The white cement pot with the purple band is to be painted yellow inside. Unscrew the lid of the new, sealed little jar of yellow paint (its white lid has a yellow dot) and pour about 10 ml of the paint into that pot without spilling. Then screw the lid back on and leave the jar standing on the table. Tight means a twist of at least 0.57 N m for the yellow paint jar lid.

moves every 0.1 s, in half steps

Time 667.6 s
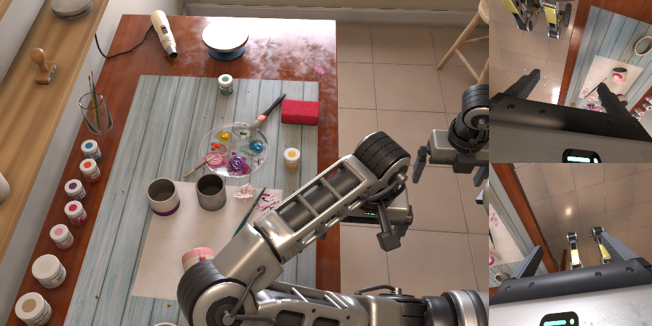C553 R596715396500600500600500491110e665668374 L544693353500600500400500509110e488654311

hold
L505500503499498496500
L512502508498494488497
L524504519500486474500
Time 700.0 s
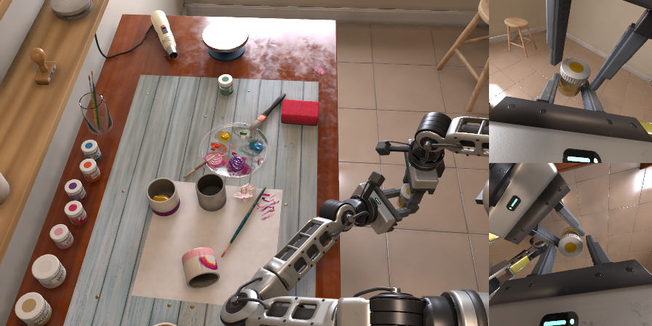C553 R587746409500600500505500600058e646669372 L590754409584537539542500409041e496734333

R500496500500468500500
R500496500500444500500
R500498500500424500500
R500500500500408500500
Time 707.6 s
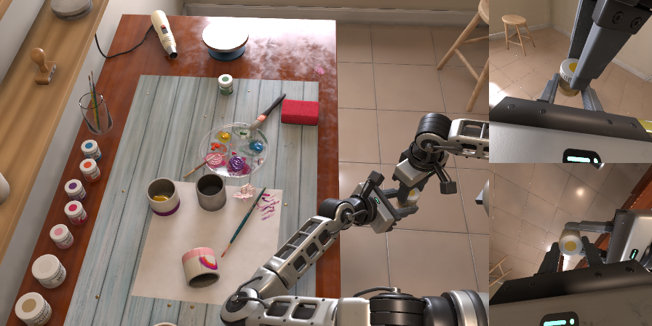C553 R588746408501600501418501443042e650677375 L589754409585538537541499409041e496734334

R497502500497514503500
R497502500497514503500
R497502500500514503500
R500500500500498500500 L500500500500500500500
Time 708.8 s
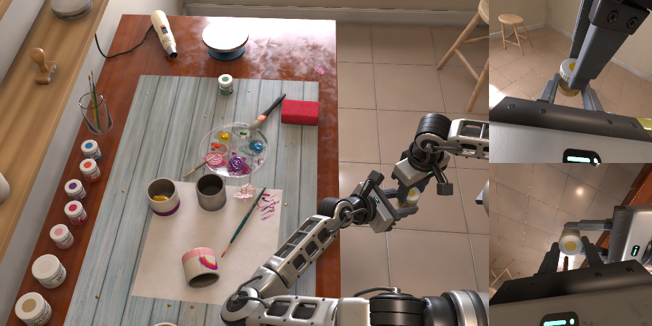C553 R588746408502600501413502451042e650677375 L589754409586538535538499408041e496734334

hold
R500500503500508500516
hold
hold
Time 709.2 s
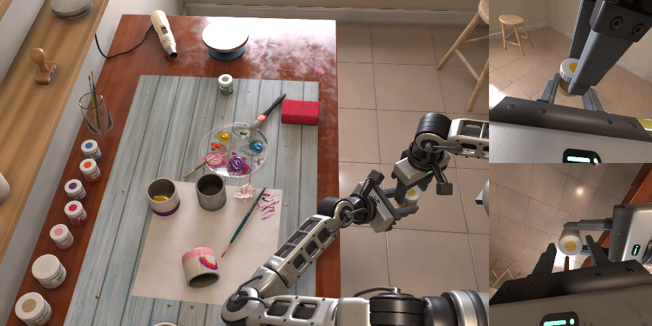C553 R588746409502600501412502452058e649677375 L589754409585538537540499408041e496734334

hold
R500498500
R500488500
R499474498
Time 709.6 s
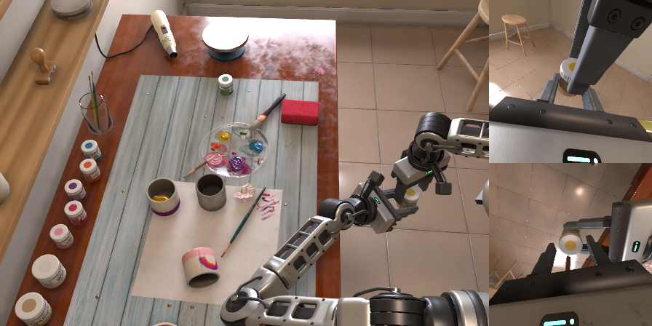C553 R588745408502600501411502454058e649676375 L589754409585538537541499409041e496734334

R502454499
R505436496 L498500501
R515424480 L488500510500494500500
R526424463 L471502524500486500500
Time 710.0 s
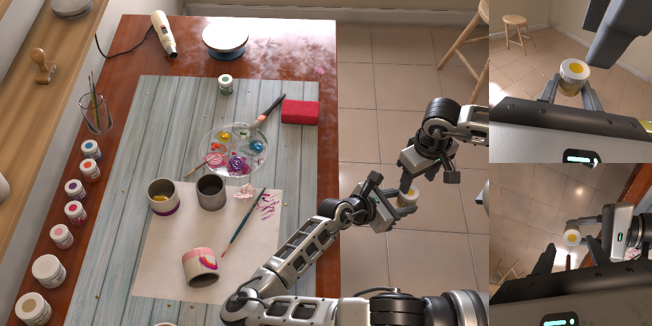C553 R589732407502600501411502454058e652669374 L588754410584538539542499409041e495733334

R536432449 L446506545500474500500
R539444444 L423508564500464500500
R533462455 L408510574501456502500
R521476472 L400510580501454502500
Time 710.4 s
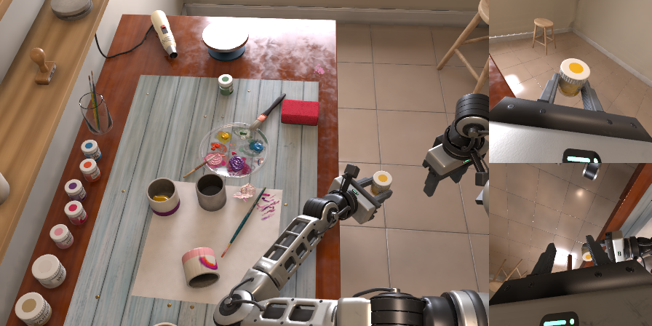C553 R597720396501600501411502454058e664659371 L573756423572538558564499423041e492730331

R510490487 L397512580500452500500
L396510581502452499500
L397510580503452500500
R500500500 L396512578501452502500
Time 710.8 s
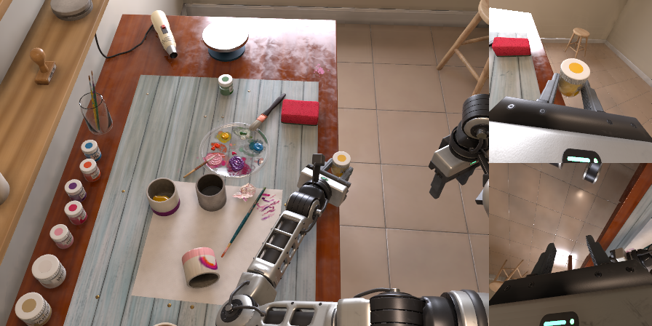C553 R598719394502600501411502454058e665658370 L551758440547537580586500449041e495734330

L396514575498452501500
L401518572500454500500
L418538558501460502500
L438558544500468500500
